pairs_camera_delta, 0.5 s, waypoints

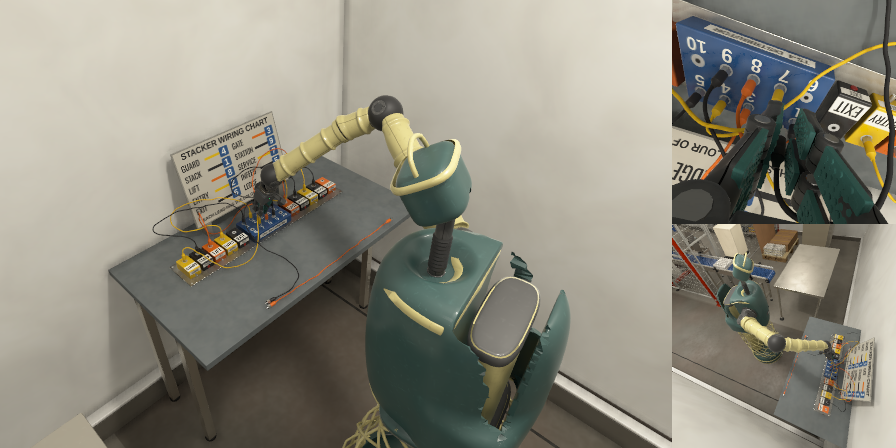R -306 -61 1984, -31 50 81, -66 49 -56, 14. Base. Camera 2212, 1 -78 -63

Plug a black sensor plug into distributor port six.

position x=-20 y=+24 z=+10 rotation rx=-3.0 ry=+1.2 rz=-0.2 grip=-14 | base forward=+0 left=+0 turn_left=+0.0
